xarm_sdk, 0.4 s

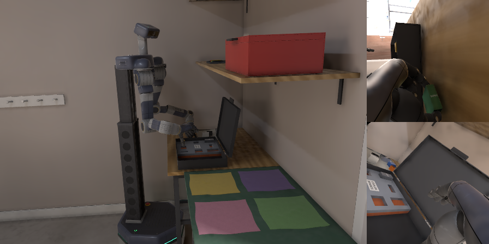R 354 -301 203, 29 44 -85, 47 70 53, 96, tips 15 -12 123, 21 106 124, 4 106 125, -13 107 122, -28 104 102. L 339 229 19, 58 -33 -75, 50 87 0, 27, tips 15 -18 124, 15 -75 125, 7 -44 64, -10 -41 58, -21 -41 52. Base. Camera 544 -1938 721, -13 96 -25, 99 12 -4
right.set_servo_cartesian([354.3, -301.4, 202.6, 148.0, 0.0, 146.3])
right.set_gripper_position(850)
right.move_thumb(14.9, -12.0, 123.1)
right.move_index(21.1, 105.7, 124.2)
right.move_middle(4.0, 106.3, 125.3)
right.move_ring(-12.5, 106.7, 121.6)
right.move_little(-28.1, 104.4, 102.2)
left.set_servo_cartesian([338.6, 229.0, 19.3, 179.8, 41.7, 150.2])
left.set_gripper_position(237)
left.move_thumb(14.9, -17.5, 124.0)
left.move_index(15.3, -75.0, 125.2)
left.move_middle(6.8, -43.7, 64.4)
left.move_ring(-9.5, -41.1, 57.5)
left.move_little(-21.2, -40.7, 51.9)
base.move(0.0, 0.0, 0.0)

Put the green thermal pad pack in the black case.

right.set_servo_cartesian([354.2, -301.4, 202.7, 148.0, -0.1, 146.3])
left.set_servo_cartesian([338.1, 229.8, 33.8, 179.8, 41.7, 150.3])
left.set_gripper_position(108)
left.move_thumb(15.9, -30.5, 122.0)
left.move_index(16.0, -62.2, 123.1)
left.move_middle(6.8, -44.8, 62.8)
left.move_ring(-10.5, -41.9, 56.6)
left.move_little(-20.8, -40.8, 51.8)
